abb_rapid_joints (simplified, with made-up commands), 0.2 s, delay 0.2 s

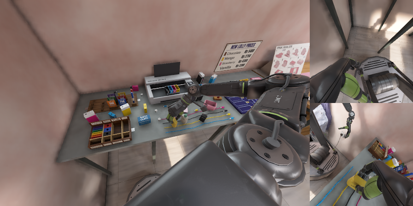R joints 87 87 -116 109 121 -48 -81, 321 -339 867, 1 0 -100, 16 99 0, 19, tips 15 31 124, 23 65 125, 6 65 125, -10 41 57, -22 41 51. L joints -44 12 5 107 42 -55 7, 109 186 632, -40 -54 -74, -85 -8 52, 96, tips 15 12 123, 21 -106 124, 4 -106 125, -13 -107 122, -28 -104 102. Torso joints 450. Base. Head -33 48. Camera 86 -45 1418, 57 -36 -74, -54 -84 0
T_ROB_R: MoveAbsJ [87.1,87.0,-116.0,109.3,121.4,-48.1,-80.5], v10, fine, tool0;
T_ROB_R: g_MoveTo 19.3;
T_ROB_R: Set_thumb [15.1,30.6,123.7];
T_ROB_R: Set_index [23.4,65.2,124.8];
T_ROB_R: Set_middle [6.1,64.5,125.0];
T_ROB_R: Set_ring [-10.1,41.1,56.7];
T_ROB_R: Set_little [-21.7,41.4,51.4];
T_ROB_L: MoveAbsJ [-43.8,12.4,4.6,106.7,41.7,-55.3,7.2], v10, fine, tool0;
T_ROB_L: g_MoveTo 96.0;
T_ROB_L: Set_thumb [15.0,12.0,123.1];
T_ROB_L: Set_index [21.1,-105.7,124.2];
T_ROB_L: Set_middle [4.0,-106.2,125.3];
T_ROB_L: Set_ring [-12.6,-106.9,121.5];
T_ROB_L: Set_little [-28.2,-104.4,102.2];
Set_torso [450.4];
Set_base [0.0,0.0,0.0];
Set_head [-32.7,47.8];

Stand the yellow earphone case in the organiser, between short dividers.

T_ROB_R: MoveAbsJ [89.8,87.8,-112.1,121.6,103.9,-42.0,-47.3], v300, fine, tool0;
T_ROB_R: g_MoveTo 4.6;
T_ROB_R: Set_thumb [16.1,50.5,116.7];
T_ROB_R: Set_index [21.8,55.1,122.1];
T_ROB_R: Set_middle [6.1,53.6,121.0];
T_ROB_R: Set_ring [-10.0,42.5,56.0];
T_ROB_R: Set_little [-21.2,41.1,51.4];
Set_base [0.1,0.0,0.0];
